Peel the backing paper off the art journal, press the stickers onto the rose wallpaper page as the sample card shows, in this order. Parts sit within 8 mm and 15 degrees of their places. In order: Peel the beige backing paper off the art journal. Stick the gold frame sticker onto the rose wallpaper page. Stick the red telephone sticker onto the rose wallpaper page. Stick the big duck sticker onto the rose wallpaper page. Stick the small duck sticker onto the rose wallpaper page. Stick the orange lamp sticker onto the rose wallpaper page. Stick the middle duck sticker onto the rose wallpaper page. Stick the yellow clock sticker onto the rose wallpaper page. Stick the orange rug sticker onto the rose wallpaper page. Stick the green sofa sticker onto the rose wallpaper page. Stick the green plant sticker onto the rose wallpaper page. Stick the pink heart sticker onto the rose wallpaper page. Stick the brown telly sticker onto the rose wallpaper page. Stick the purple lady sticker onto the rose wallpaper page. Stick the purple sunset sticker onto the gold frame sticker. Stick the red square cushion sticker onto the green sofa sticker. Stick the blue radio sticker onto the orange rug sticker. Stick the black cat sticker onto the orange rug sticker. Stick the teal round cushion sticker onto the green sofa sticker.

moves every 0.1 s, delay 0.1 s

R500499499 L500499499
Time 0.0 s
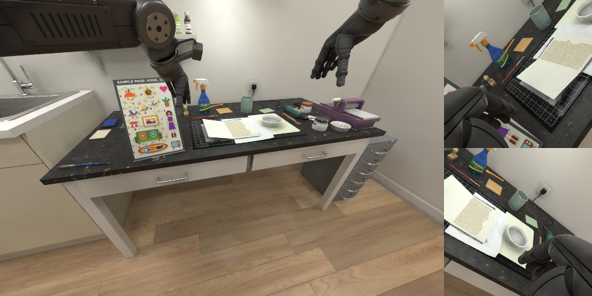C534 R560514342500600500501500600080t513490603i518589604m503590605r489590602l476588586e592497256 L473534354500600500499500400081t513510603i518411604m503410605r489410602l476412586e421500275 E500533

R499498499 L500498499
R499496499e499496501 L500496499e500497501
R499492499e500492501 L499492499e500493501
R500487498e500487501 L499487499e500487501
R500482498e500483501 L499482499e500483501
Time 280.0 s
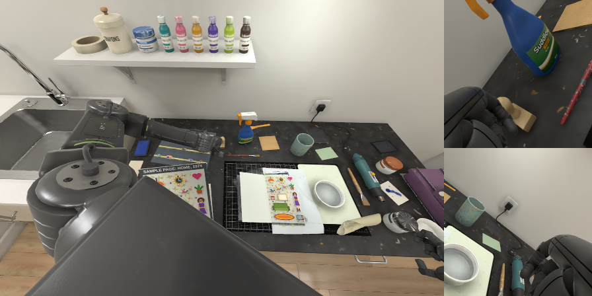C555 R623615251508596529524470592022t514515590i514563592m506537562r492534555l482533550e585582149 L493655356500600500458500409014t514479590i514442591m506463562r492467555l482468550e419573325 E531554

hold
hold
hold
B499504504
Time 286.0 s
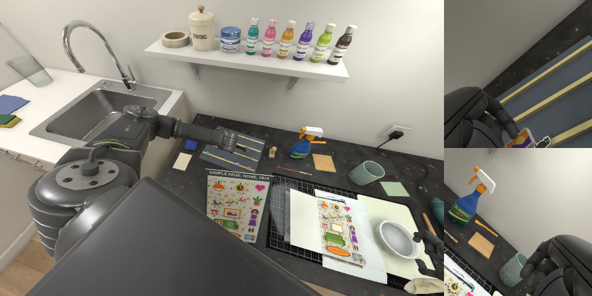C555 R623615251508596529524470592022t514515590i514563592m506537562r492534555l482533550e585582149 L515653358500600500486500401006t515474590i515449591m506462553r491464547l482465543e440582331 E531554

L554489494500477500500e584470513
L549489495501478500500e584459509
L541490496501480500500e574461502
L533490497501483500500e561470496
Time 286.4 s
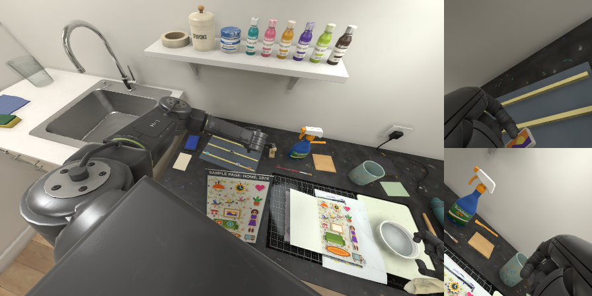C555 R623615251508596529524470592022t514515590i514563592m506537562r492534555l482533550e584582149 L533650356500600499512499401006t515474590i515449591m506462553r491464547l482465543e466576335 E531554

L524492497501487500500e544482493
L516494498501491500500e530490493
Le517496495
L503498499500497500500
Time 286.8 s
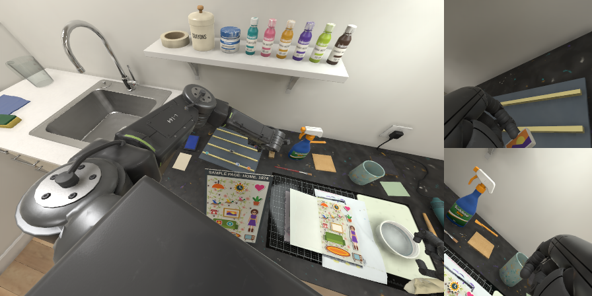C555 R623615251508596529524470592022t514515590i514563592m506537562r492534555l482533550e584582149 L542648355500600500528500404006t515474590i515449591m506462553r491464547l482465543e481568333 E531554

L501499499500499500500
hold
hold
hold
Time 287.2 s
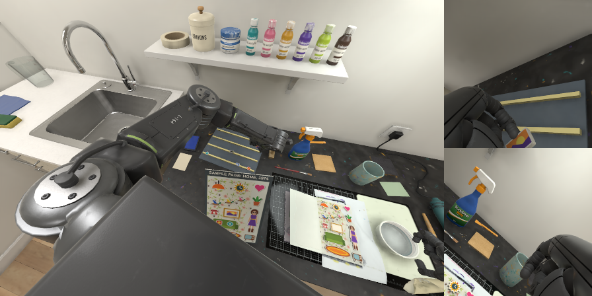C555 R623616251507595529524470592022t514515590i514563592m506537562r492534555l482533550e584582149 L544648355500600500530500405006t515474590i515449591m506462553r491464547l482465543e484568333 E531554

hold
B498497493
B496493481
B492488467
B489483454
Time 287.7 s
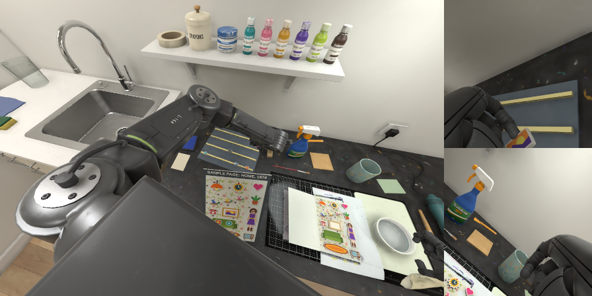C555 R623615250508596528524471592022t514515590i514563592m506537562r492534555l482533550e584582145 L544648355500600500530500405006t515474590i515449591m506462553r491464547l482465543e486568331 E531554

B486479443
L500498498 B485476435
B483474429
B482473426
